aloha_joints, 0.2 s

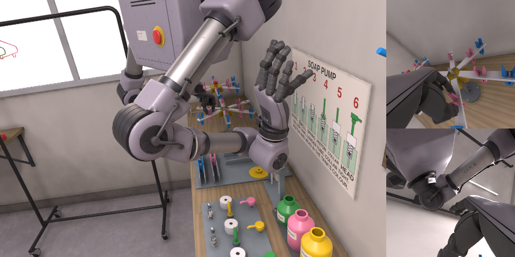R joints -60 -4 128 7 109 -10, 70 -301 593, 60 -28 75, -75 12 65, 96, tips 15 -12 123, 26 105 124, 5 106 125, -16 106 122, -40 102 103. L joints -17 26 102 13 -49 20, 394 423 182, 0 0 -100, -99 -17 0, 10, tips 15 -29 124, 22 -63 125, 5 -45 63, -12 -43 56, -28 -40 50. Torso joints 705. Base. Camera -421 -644 747, 49 75 -44, 79 -60 -14
[-0.299, 0.457, 1.785, 0.223, -0.851, 0.357, 0.10, 0.015, -0.029, 0.124, 0.022, -0.063, 0.125, 0.005, -0.045, 0.063, -0.012, -0.043, 0.056, -0.028, -0.040, 0.050, -1.045, -0.065, 2.238, 0.127, 1.909, -0.178, 1.00, 0.015, -0.012, 0.123, 0.026, 0.105, 0.124, 0.005, 0.106, 0.125, -0.016, 0.106, 0.122, -0.040, 0.102, 0.103, 0.705, 0.000, 0.000, 0.000]

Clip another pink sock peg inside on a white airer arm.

[-0.298, 0.452, 1.776, 0.220, -0.843, 0.350, 0.00, 0.017, -0.041, 0.121, 0.021, -0.052, 0.122, 0.005, -0.045, 0.062, -0.012, -0.043, 0.056, -0.027, -0.040, 0.051, -1.045, -0.064, 2.238, 0.127, 1.909, -0.179, 1.00, 0.015, -0.012, 0.123, 0.026, 0.105, 0.124, 0.005, 0.106, 0.125, -0.016, 0.106, 0.122, -0.040, 0.102, 0.103, 0.705, 0.000, 0.000, 0.000]
